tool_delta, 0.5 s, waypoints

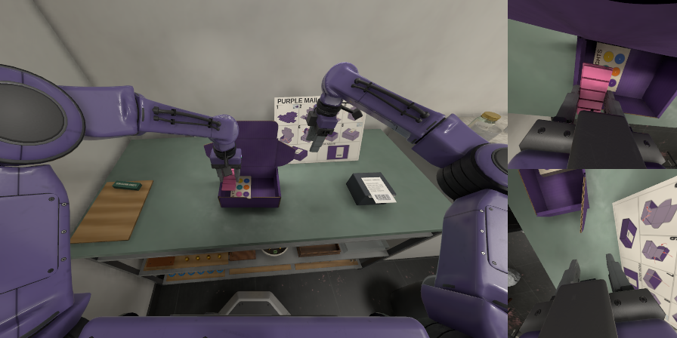R 209 391 467, -7 100 0, 0 0 100, 51. L -89 487 387, -1 100 -1, 100 1 -1, 47. Base. Head 0 49. Camera 1456, 0 75 66, 100 0 0

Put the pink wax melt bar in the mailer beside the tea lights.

R500500500 L524617526499500500495 B500500500
